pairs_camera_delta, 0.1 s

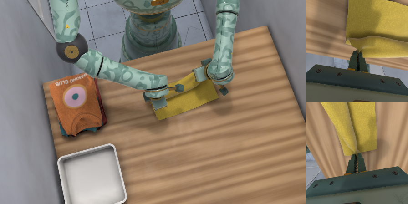R 9 -11 1273, -1 20 98, 36 92 -18, 6. L 189 -122 1300, -18 -10 98, -93 33 -14, 4. Base. Camera 1302, -1 -25 -97

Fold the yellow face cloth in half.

R: position x=+2 y=+12 z=+10 rotation rx=+0.5 ry=-0.1 rz=+0.2 grip=+2 | L: position x=+4 y=+11 z=+6 rotation rx=+4.8 ry=-1.2 rz=+0.3 grip=-4 | base forward=+0 left=+0 turn_left=+0.0
